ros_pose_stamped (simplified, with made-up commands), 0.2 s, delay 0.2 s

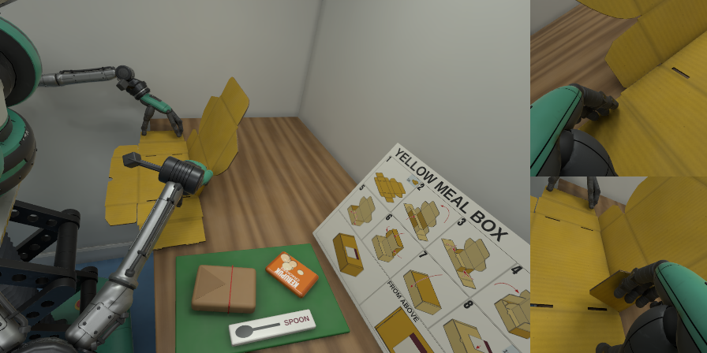R 424 -44 861, -6 27 -96, 52 83 20, 57, tips 15 15 125, 21 86 126, 4 88 125, -12 89 122, -27 89 109. L 425 353 817, -2 -25 -97, -95 31 -6, 96, tips 15 13 122, 21 -106 124, 4 -106 125, -12 -107 121, -28 -104 102. Base. Camera 319 -631 1350, 40 71 -58, 91 -40 13
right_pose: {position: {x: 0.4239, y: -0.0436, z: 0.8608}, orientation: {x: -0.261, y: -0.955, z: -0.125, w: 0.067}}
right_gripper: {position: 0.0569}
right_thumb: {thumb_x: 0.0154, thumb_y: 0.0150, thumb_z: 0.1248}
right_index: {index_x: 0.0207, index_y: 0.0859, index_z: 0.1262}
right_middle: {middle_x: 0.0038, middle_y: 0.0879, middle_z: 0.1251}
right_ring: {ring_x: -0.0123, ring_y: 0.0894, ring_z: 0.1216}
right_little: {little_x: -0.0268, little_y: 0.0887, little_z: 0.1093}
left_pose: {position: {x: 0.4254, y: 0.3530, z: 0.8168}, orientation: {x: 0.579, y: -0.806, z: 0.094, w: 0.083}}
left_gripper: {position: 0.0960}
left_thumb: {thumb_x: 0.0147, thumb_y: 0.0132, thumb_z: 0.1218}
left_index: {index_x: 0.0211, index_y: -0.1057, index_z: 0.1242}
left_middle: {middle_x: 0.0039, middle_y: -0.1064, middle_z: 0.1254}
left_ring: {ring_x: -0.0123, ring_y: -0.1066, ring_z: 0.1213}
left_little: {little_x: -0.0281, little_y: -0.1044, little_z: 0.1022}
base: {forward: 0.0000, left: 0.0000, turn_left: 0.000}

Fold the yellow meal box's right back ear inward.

right_pose: {position: {x: 0.4308, y: -0.0033, z: 0.8582}, orientation: {x: -0.395, y: -0.911, z: -0.099, w: 0.066}}
right_gripper: {position: 0.0312}
right_thumb: {thumb_x: 0.0149, thumb_y: 0.0173, thumb_z: 0.1240}
right_index: {index_x: 0.0205, index_y: 0.0767, index_z: 0.1252}
right_middle: {middle_x: 0.0039, middle_y: 0.0754, middle_z: 0.1252}
right_ring: {ring_x: -0.0122, ring_y: 0.0764, ring_z: 0.1216}
right_little: {little_x: -0.0283, little_y: 0.0807, little_z: 0.1092}
left_pose: {position: {x: 0.4239, y: 0.3536, z: 0.8005}, orientation: {x: 0.580, y: -0.804, z: 0.099, w: 0.088}}
left_gripper: {position: 0.0891}
left_thumb: {thumb_x: 0.0120, thumb_y: 0.0071, thumb_z: 0.1223}
left_middle: {middle_x: 0.0015, middle_y: -0.1019, middle_z: 0.1272}
left_ring: {ring_x: -0.0125, ring_y: -0.1069, ring_z: 0.1215}
